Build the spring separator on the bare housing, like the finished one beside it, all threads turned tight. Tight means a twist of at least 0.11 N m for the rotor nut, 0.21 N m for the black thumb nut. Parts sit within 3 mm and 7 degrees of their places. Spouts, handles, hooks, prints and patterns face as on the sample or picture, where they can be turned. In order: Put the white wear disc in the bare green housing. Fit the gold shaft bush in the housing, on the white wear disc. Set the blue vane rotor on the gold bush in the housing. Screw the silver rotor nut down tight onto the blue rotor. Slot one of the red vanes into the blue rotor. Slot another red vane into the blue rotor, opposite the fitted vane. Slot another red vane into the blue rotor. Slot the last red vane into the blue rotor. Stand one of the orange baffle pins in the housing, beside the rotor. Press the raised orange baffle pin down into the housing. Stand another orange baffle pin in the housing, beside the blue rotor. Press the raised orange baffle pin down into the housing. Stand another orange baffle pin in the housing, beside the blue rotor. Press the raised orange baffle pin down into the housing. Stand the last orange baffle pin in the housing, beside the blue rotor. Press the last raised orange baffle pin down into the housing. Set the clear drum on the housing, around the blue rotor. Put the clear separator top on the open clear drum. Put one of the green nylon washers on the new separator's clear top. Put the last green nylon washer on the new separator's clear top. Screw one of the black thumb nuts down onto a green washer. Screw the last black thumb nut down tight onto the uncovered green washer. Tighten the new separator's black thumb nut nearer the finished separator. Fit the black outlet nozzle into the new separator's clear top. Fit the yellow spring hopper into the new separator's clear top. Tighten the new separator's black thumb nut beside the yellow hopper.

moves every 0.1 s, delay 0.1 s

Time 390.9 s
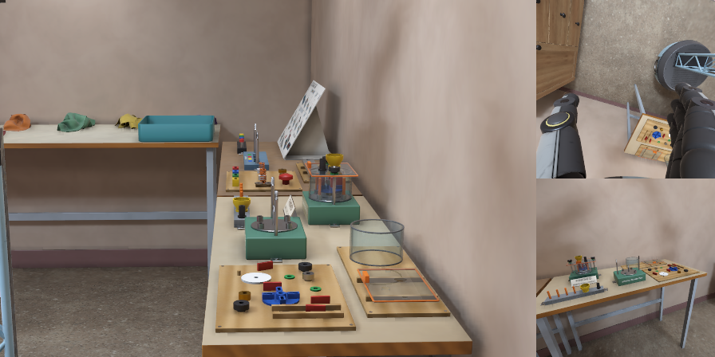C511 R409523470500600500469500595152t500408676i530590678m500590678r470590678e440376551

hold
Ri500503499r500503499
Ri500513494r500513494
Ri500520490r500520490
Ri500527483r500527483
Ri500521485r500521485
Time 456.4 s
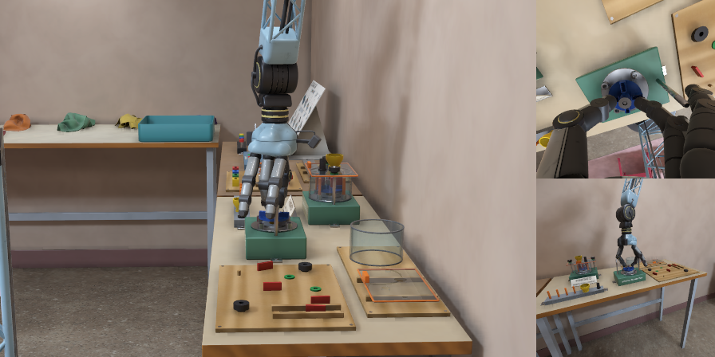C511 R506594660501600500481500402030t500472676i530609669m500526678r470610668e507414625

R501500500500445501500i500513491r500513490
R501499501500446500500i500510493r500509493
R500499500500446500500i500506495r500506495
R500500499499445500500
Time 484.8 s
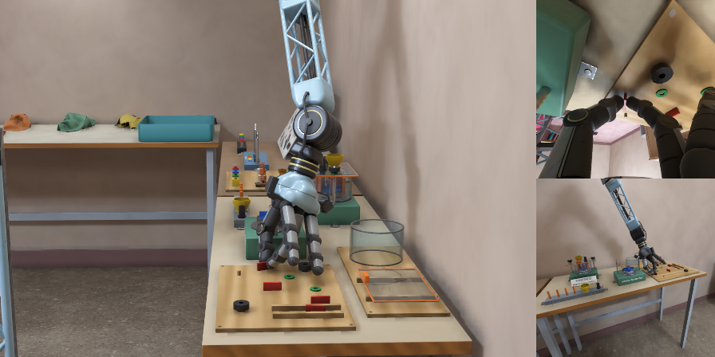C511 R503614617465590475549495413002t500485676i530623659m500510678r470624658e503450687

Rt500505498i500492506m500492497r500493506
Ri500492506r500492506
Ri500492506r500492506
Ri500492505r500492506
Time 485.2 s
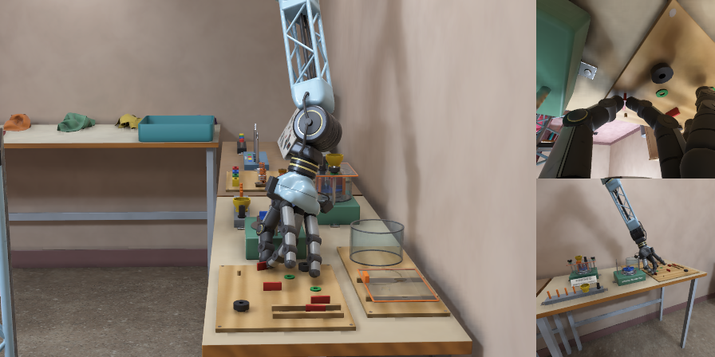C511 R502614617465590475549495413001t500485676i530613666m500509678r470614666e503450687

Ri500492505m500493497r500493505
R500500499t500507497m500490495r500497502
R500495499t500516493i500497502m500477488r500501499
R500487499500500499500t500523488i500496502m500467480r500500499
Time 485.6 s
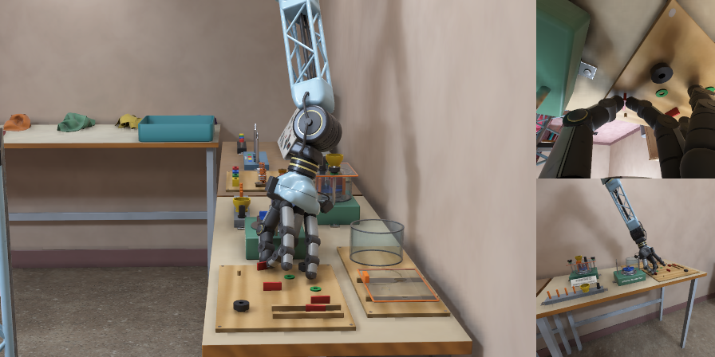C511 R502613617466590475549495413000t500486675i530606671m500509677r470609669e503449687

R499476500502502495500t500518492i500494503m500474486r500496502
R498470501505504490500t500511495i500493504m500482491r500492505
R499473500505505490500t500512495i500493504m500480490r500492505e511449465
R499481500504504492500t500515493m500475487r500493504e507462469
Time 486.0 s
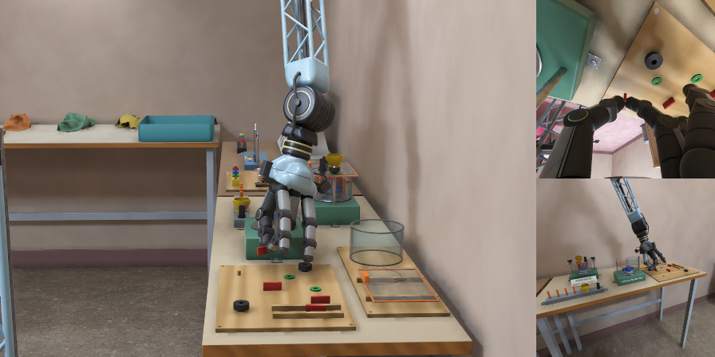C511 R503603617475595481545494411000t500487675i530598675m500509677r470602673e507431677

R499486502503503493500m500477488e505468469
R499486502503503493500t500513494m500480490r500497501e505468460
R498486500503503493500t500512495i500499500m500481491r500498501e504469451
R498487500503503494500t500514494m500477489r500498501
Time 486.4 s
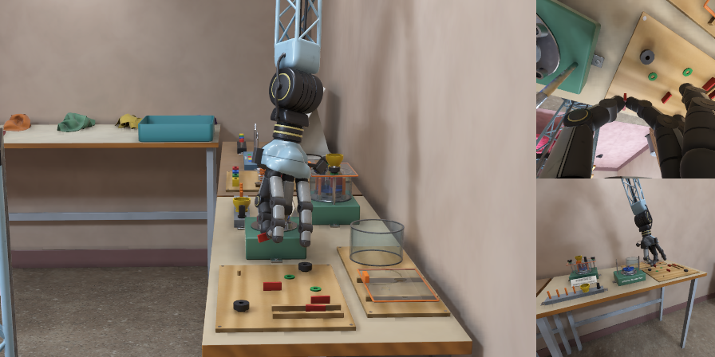C511 R503597618484598485540493409000t500487675i530595676m500509677r470598675e508418662

R498487502503503494500t500517492m500474486r500498501
R499486503504503493500t500520491i500499500m500470483
R499486503503503493500t500522489m500466480r500499500
R499487503503503493500t500524487m500463477r500499500
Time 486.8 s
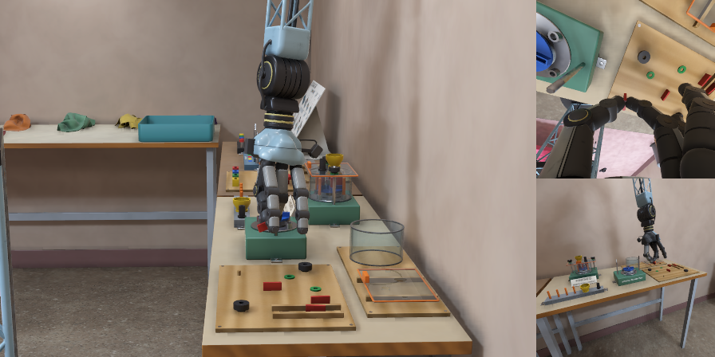C511 R502591619493599489536492407000t500487675i530594676m500509677r470596676e507406636

R499487506503503493500t500525486m500461475r500499500e486485433
R500487506503503492500e484489438
R500487505503503492500e484492447
R500487505503503492500e484494453
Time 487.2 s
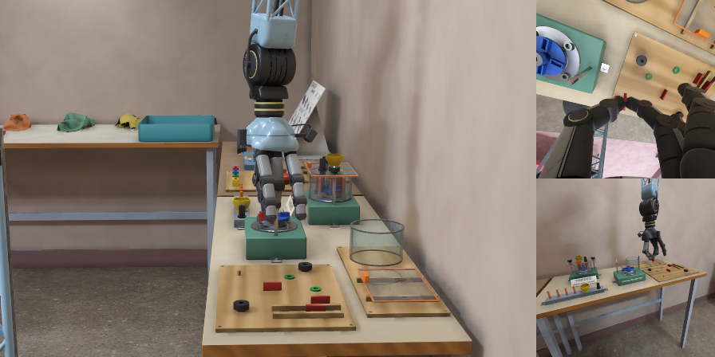C511 R503586621504600492531491405000t500488675i530594676m500509677r470595676e501401612

R500487506503503492500e484495458
R499488505503503493500e485497464
R499487507503503492500e484498464
R500481517503506485500e483503461
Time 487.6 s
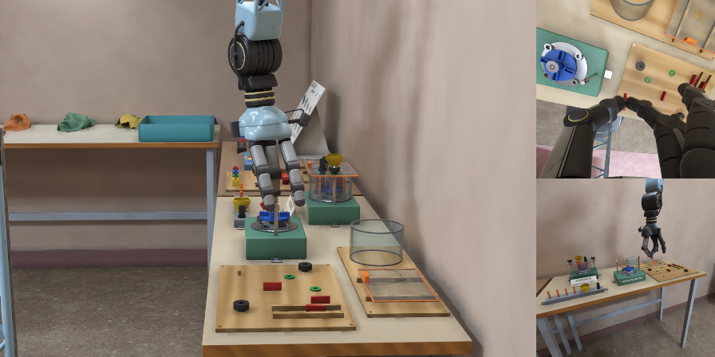C511 R503580624514599495526492404000t500488675i530594676m500509677r470595676e495399598

R500475529504509478500e486508466
R501475537505510475500e496517483
R502484541505509475500e511530507
R503492542504509475500e524540529
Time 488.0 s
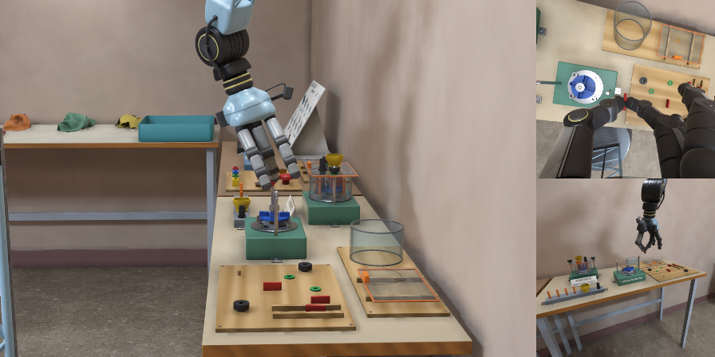C511 R504570637544590496510491401000t500488675i530594676m500509677r470595676e493405591

R502499541502509476500e531550547
R502509536501509478500e531560560
R501518532500508479500e528567568
R501523529500508479500
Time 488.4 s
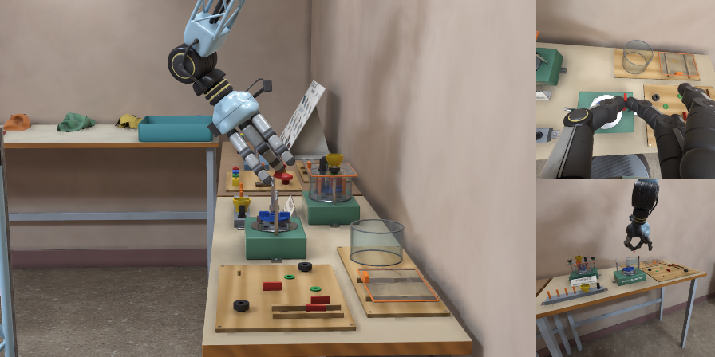C511 R506573652568572491495493400000t500488675i530594676m500509677r470595676e505426613

R501527523499508479500e514573579
R500533514498509479500e508570590
R500537511497508479500e500570590
R498536508497506483500e492564567
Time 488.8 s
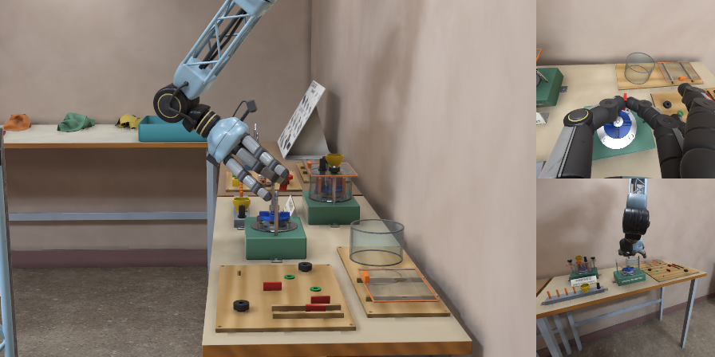C511 R507584659584551482482495402000t500488675i530594676m500509677r470595676e509453642

R498527502498504489500e491545536
R499515498
Rt500522489m500464479r500499500
Rt500518491i500499500m500470483
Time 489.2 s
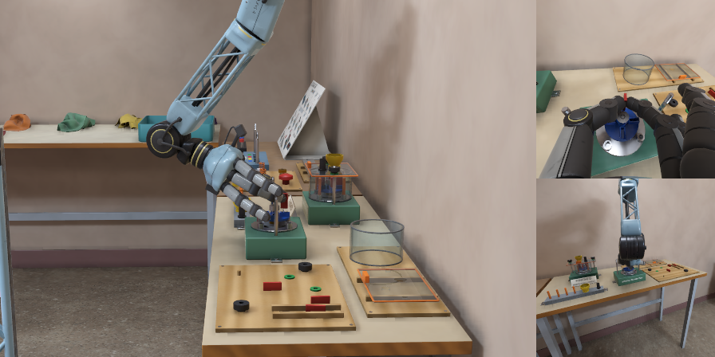C511 R507591659588542478478495403000t500488675i530594676m500509677r470594676e506465651

Rt500513495i500497501m500477489r500497501
R500500500t500510496i500499501m500481491r500498501
R500502501499499500500r500500501
R501503503499498500500t500511495i500501500r500501500
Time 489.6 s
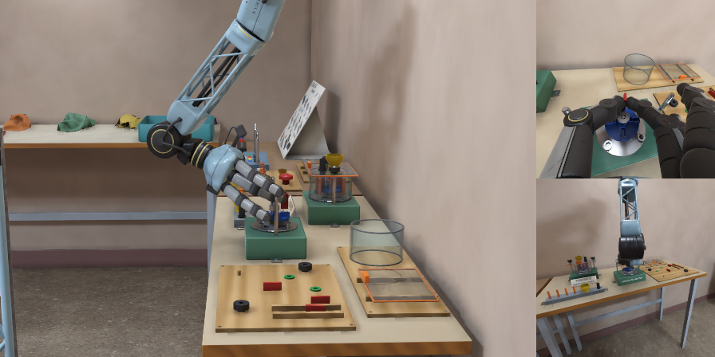C511 R507591659588542478478495403000t500487675i530593677m500509678r470593677e506465652

R500504502499498500500
R500504500
R500506500
R500507500
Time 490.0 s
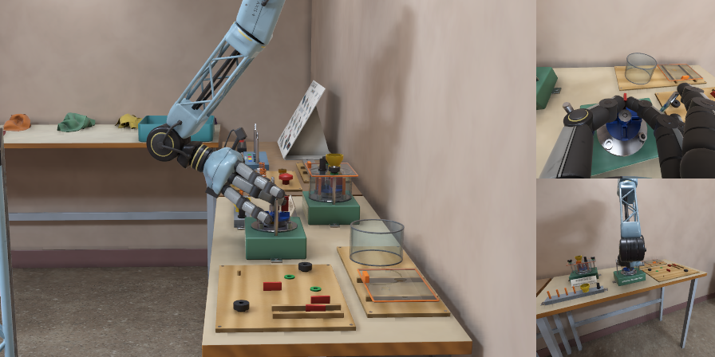C511 R507593660588542479480494402000t500487675i530593677m500509678r470593677e506467653

R500505500i500501499r500501499
Rt500513495i500501499m500479490
Rt500516493m500475487
Rt500518491m500471484r500501500
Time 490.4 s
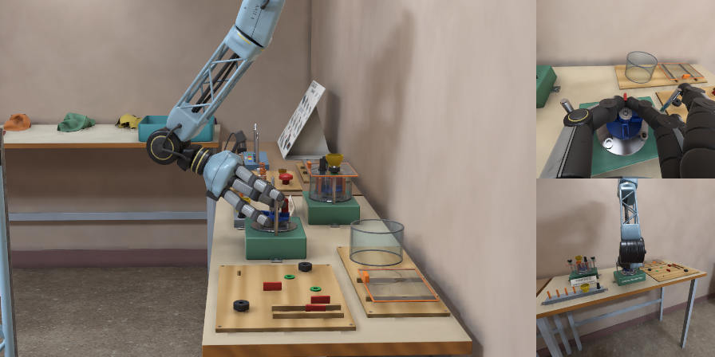C511 R507594660588542479480494402000t500487675i530594676m500509678r470594676e505468653

Rt500514494m500478489
Rt500504498m500493497
Rt500499500m500501500r500499500
Rt500499500
Rt500499500
Rt500499500m500500499
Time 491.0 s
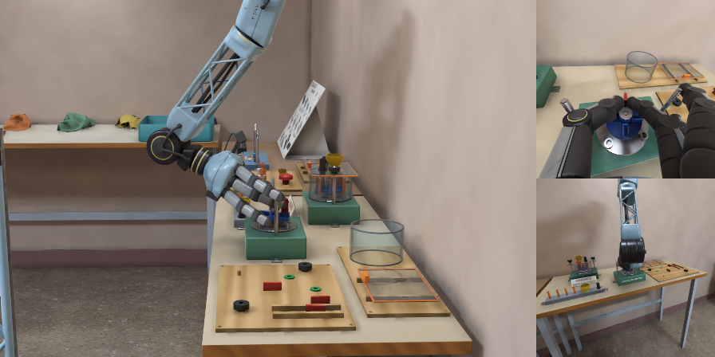C511 R507595660588542479480494402003t500485675i530594676m500511678r470594676e505468653

Rt500496500i500502499m500503500r500502499
Rt500495500m500504500
Rt500496500i500503499m500504500r500504498
Rt500499500i500515492m500503500r500516492
Ri500520488r500520489
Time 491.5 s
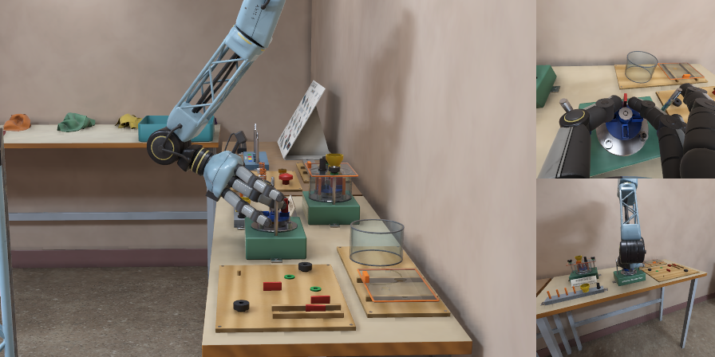C511 R507595660588542479480494402011t500481675i530597675m500515678r470597675e505468653

Ri500519488r500516490
R501500500i500515490r500514490
R503499500i500509493r500510492
R504499499i500505495r500507494
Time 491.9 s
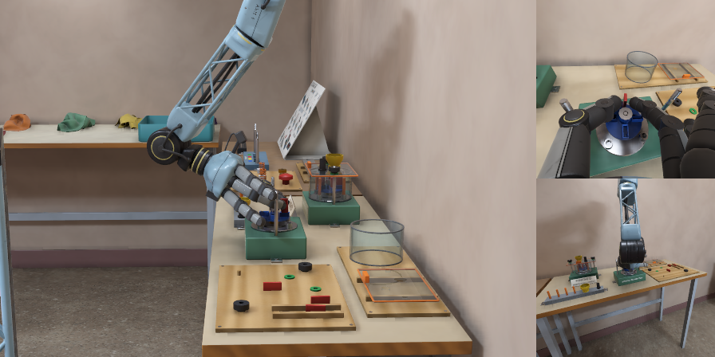C511 R507595660588542479480494402012t500481675i530620661m500516678r470620661e505468653

R503499499i500503497
R502500500t500500501
Rr500503497
hold
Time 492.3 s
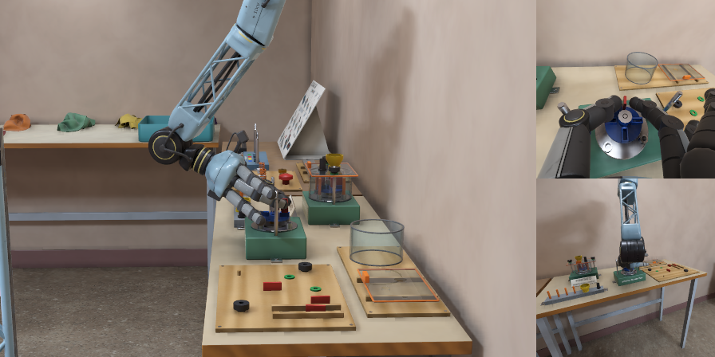C511 R508594660588542480480494402012t500481676i530624657m500516678r470619662e506467653

Rt500502500m500498500r500505495
Rt500505500m500495500
Rt500506500
Rt500505500m500495500
Rt500506500m500495500
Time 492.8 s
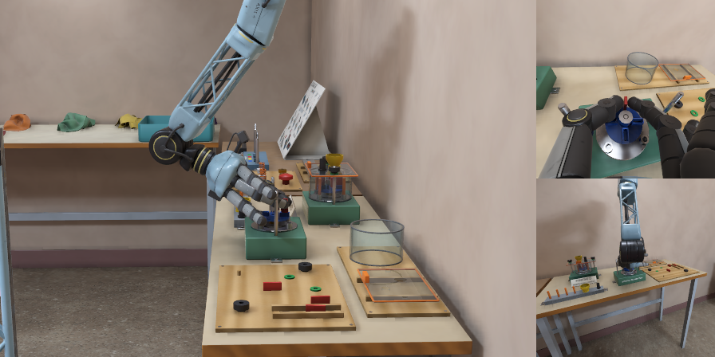C511 R508594660588542479480494402004t500486676i530624657m500512678r470619662e506467652

Rt500506497i500499501m500491496r500505496
Rt500516492i500496504m500476487r500502498
Rt500524486i500493506m500463477r500498502
Rt500526485i500492506m500461475r500493505
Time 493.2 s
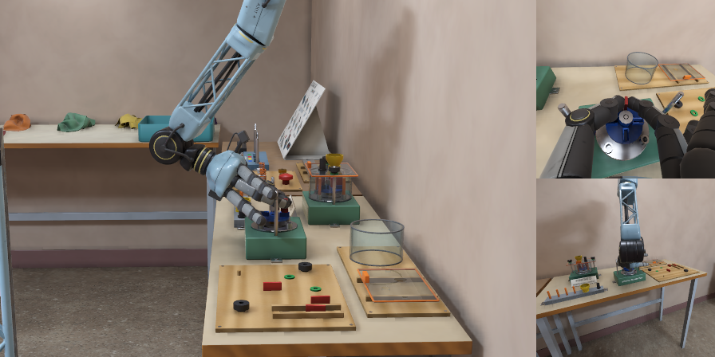C511 R508594660588542479480494402000t500488676i530622659m500510678r470619662e506467652

R500503500i500492506m500461475r500493505
R500506500i500492506r500493505
R499507500i500492505r500492505
R499508500i500492505r500492505
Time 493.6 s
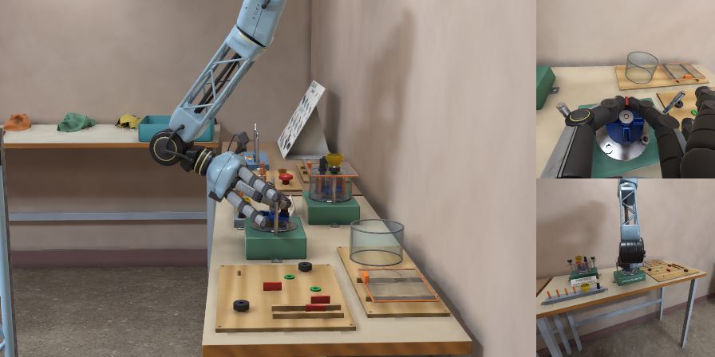C511 R508596660588542479480494402000t500489675i530612667m500510677r470611668e505468653

Ri500492505r500493504
Ri500492505r500494503
R499501500t500525486i500492505r500495503
R498499500i500492504r500495502
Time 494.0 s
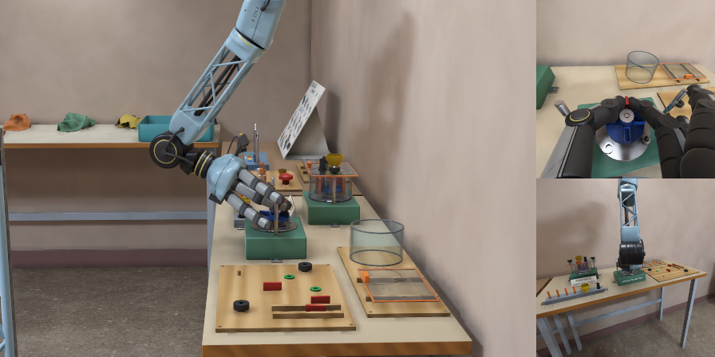C511 R508596660589542479480494402000t500489675i530602673m500510677r470602673e505469653

R499499499
hold
R500499500i500498501r500497501
hold
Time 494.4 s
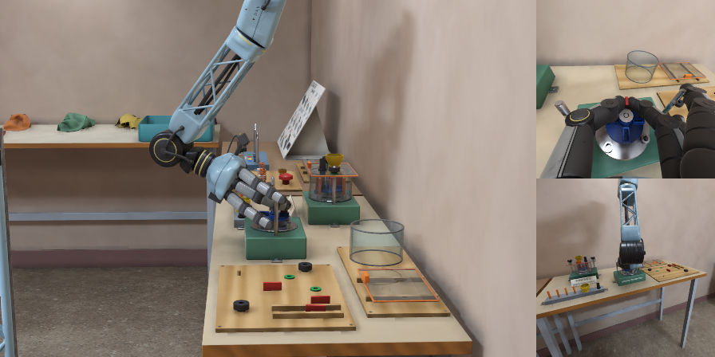C511 R508596660588542479480494402000t500489675i530596676m500510677r470597675e505468652

hold
Rt500524487m500462477
Rt500512495i500499500m500480491
Rt500499500i500501500m500499500r500501500
Ri500501500m500501500
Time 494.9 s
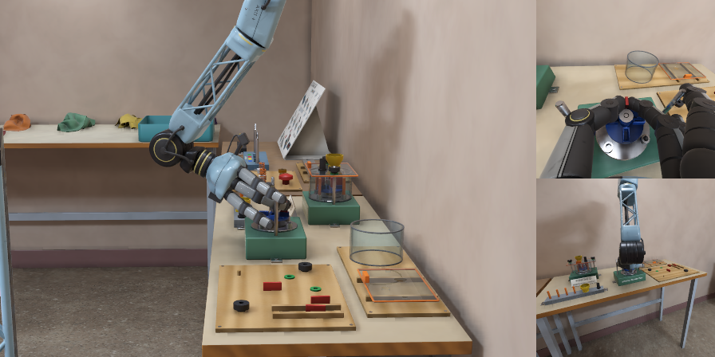C511 R508596660588542479480494402000t500488675i530596676m500511678r470595676e505468652

Ri500499500
Rt500500499i500499500m500500499
Rt500499499m500500499r500499500
Rt500495499i500503499m500504499r500503498
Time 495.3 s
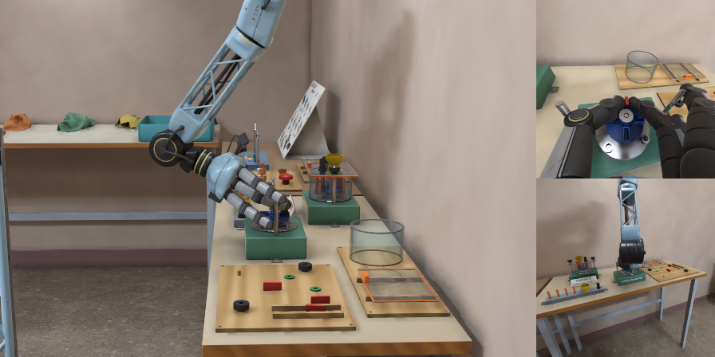C511 R508596660588542479480494402003t500487675i530597675m500513678r470596676e505468652

Rt500493500i500512493m500506500r500516491
Rt500492501i500519488r500517490
R500500501t500492502i500519488m500502501r500516490
R500497501500500497500t500493501i500516489r500513491
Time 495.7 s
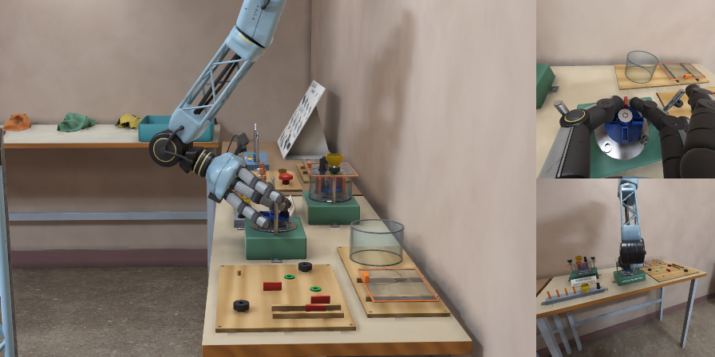C511 R508596659588542479480494402013t500482675i530611667m500518678r470611667e505468652

R500493501500500492500t500494501i500509493r500510492
R500496501500501491500i500504496r500507494
R500503501500501494500t500498501i500502498
R500506500t500500501i500505496r500503498
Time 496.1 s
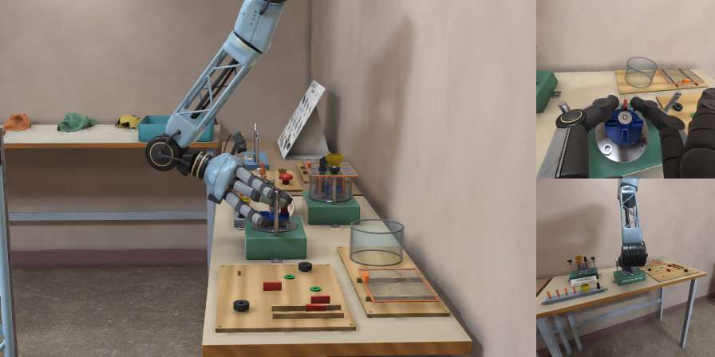C511 R508594659592534479480495402019t500476676i530621661m500518678r470623658e504473654

Rt500501500i500503497
Rt500502500i500503497
Rt500503500i500501499
Rt500501500m500499500
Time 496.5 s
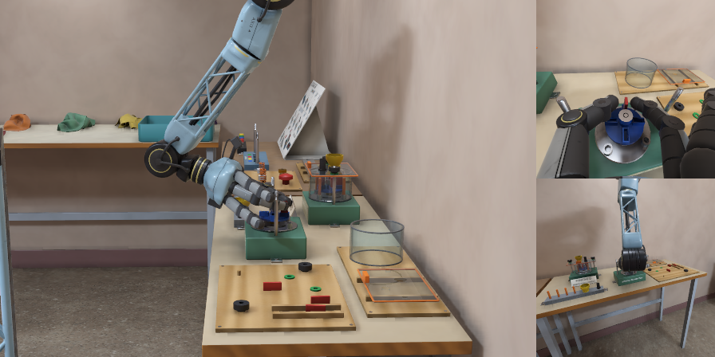C511 R508595659592533479480496402018t500477677i530624657m500518678r470625657e503474654

Rt500504500m500496500
R501501499t500507499m500495500
Rm500495500
Rt500506500m500494500
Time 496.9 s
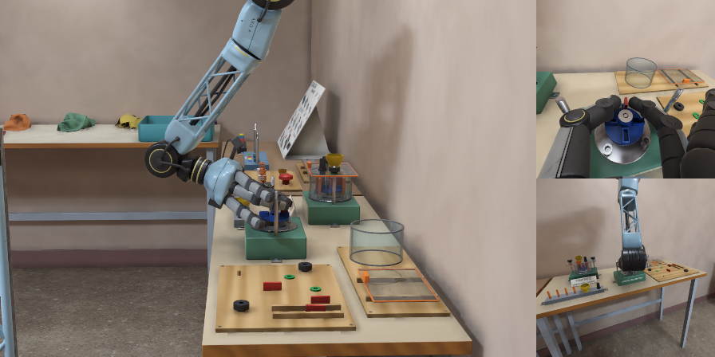C511 R508596659592533479479495402008t500483676i530625657m500514678r470625657e503474654

Rt500505500m500494500
Rt500505500m500494500
Rt500506498i500499501m500491496r500499501
Rt500516492i500494505m500475486r500496503
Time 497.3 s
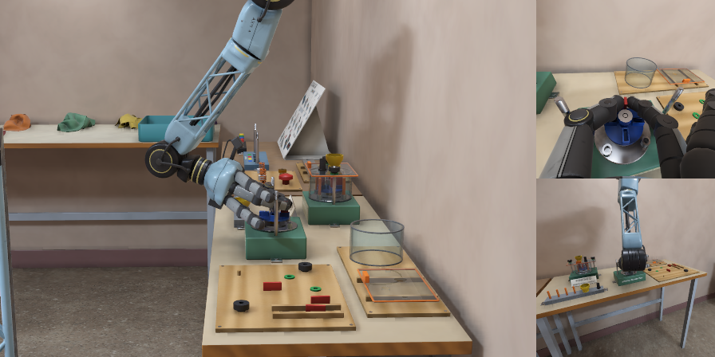C511 R508596659592533479479495402001t500486677i530625657m500510679r470625657e503474654

Rt500525486i500493506m500463476r500492506
Rt500526485i500492506m500461474r500493506
Rt500527486i500492506m500460474r500492506
Rt500526486i500492506r500492506
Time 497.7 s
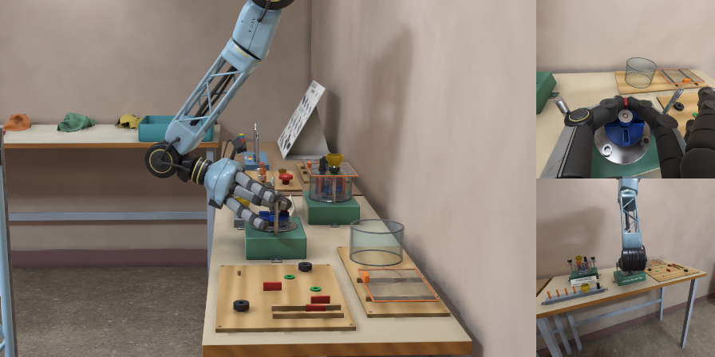C511 R508596659592533479479496402000t500488675i530615664m500509678r470616664e503474654

Ri500492505r500492506
Ri500492505r500492505
R500500500500500502500i500492505r500492505
R501500500500500504500i500492505r500495503
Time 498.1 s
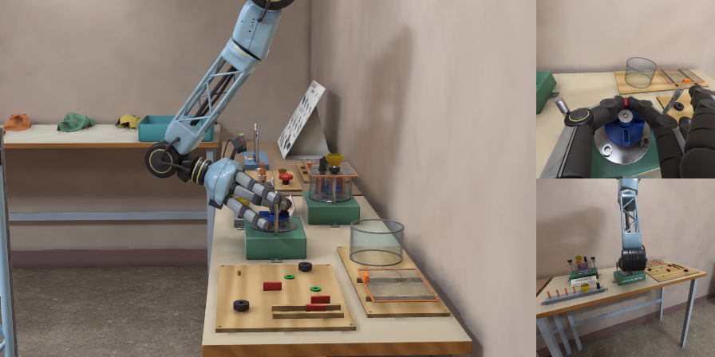C511 R508596659592534479479495402000t500488675i530606671m500509678r470606671e503474653

R501500500500500505500i500492505r500495503
R501500500500500505500
hold
R500500500500500502500
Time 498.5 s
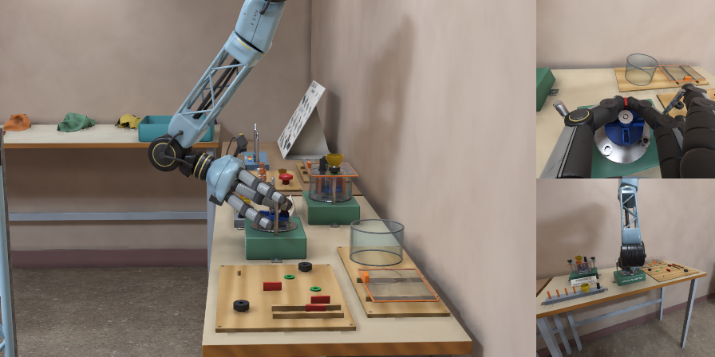C511 R509596659590539479480494402000t500488675i530599675m500509678r470601674e505470652

Ri500500499r500499500
hold
Rt500524487i500499500m500463477r500499500
Rt500511495i500500501m500482491
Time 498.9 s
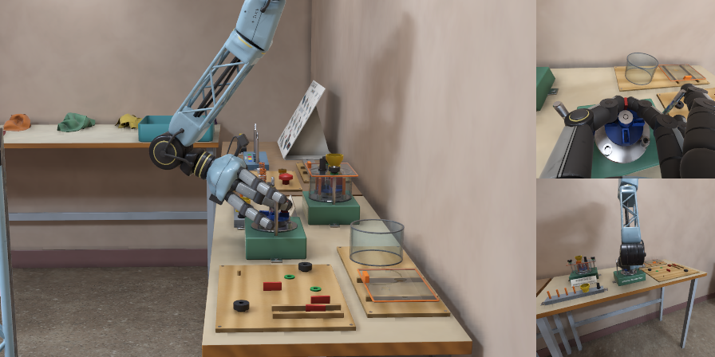C511 R509596659589540479480494402000t500488675i530598675m500509678r470600674e505470652

Rt500499500i500500501m500499500r500501500
Rm500501500
hold
Rt500500499m500500499
Rt500499499m500501499
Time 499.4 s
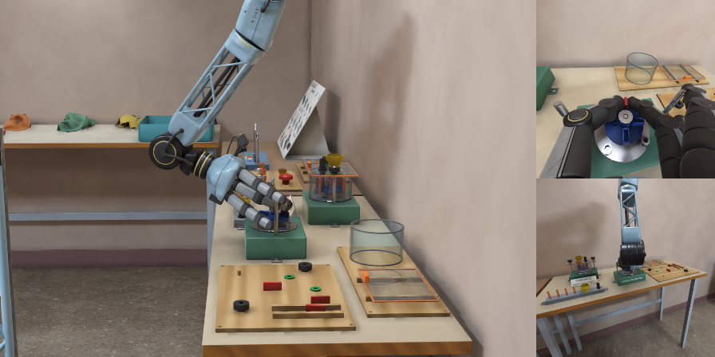C511 R509596659589540479480494402003t500485676i530599675m500511678r470601674e505470652

Rt500494500i500503498m500506500r500504498
Rt500492501i500511493m500508500r500513492
Rt500491501i500520487m500506500r500517488
Rt500492501i500520486m500502500r500514490
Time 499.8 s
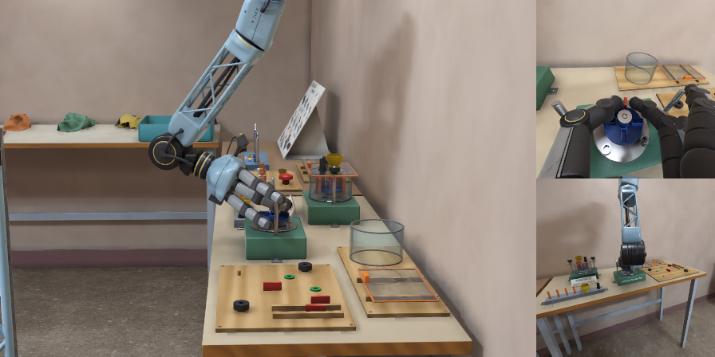C511 R508596659589540479480494402014t500480676i530610669m500518678r470612667e505470652

Rt500493500r500509493
R501499502i500506495r500507494
R501491502500500500500i500505496r500505496
R502479502500498501500
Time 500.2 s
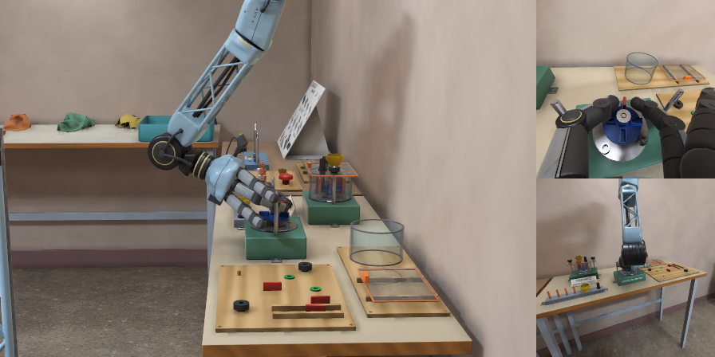C511 R508595659589540480481494402019t500476676i530622660m500518678r470622659e505469652

R502470499500490505500e510462487
R502466495500480510500t500500501i500503497e512445466
R501468489499474513500t500502500r500501499e509438448
R500471485498473513500t500505500e504435440
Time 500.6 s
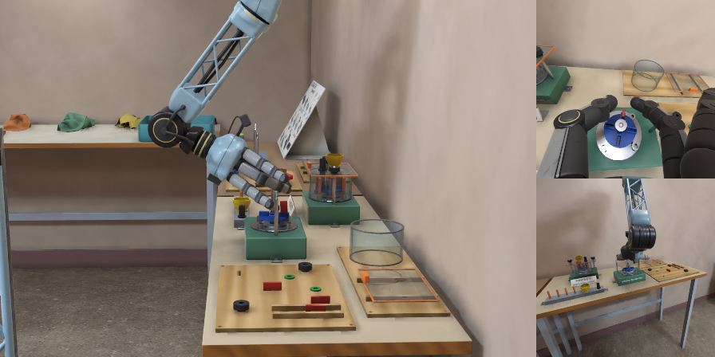C511 R509582658586550501506492400020t500474676i530622659m500518678r470624657e509449641

R499475484497472513500t500505500e499434442
R498479479495470514500e496429465
R497484473494468514500
R498490469492466514500
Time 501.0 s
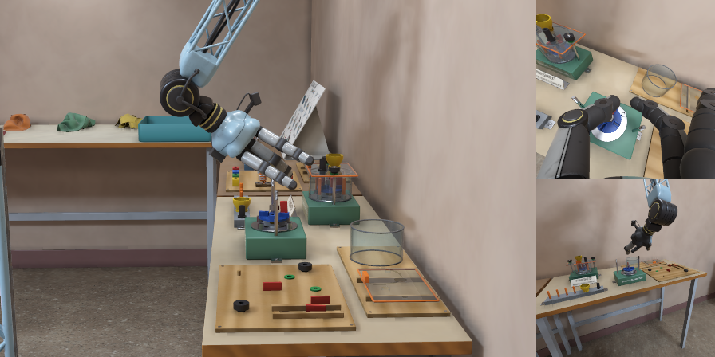C511 R508575650569566530547491412016t500479676i530622659m500518678r470625657e508423626

R498496466490466513500
R499502464487465512500e496465514
R498507464485465511500e498477520
R499510466484464509500e501487527
